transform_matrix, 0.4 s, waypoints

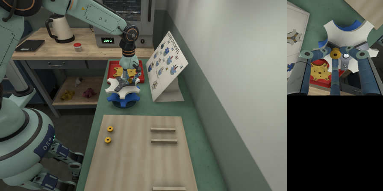R 477 270 148, 0 -1 -100, -100 -6 0, 24, tips 0 -20 146, 18 11 147, -17 10 146. Base. Camera 539 -347 631, 2 72 -70, 100 0 3
matrix: 0.061 -0.998 -0.002 0.477 -0.998 -0.061 -0.009 0.270 0.008 0.002 -1.000 0.148; gripper: 0.024; thumb: 0.000 -0.020 0.146; index: 0.018 0.011 0.147; middle: -0.017 0.010 0.146
base: 0.000 0.000 0.000

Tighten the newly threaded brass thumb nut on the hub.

matrix: -0.339 -0.941 -0.005 0.477 -0.941 0.339 -0.007 0.270 0.008 0.002 -1.000 0.149; gripper: 0.007; thumb: 0.000 -0.010 0.142; index: 0.005 0.002 0.140; middle: -0.006 0.004 0.141
